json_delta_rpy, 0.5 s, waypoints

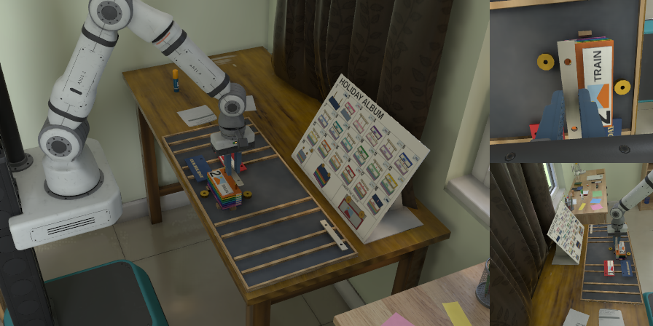R 470 -180 101, 0 -1 -100, -100 1 0, 15. Camera -32 -1389 1112, 32 73 -60, 92 -40 1

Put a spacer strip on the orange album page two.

{"arm": {"position": {"x": -4.3, "y": 8.4, "z": -1.0}, "rotation": {"roll": 0.1, "pitch": 0.0, "yaw": 0.1}, "grip": 0.00}}
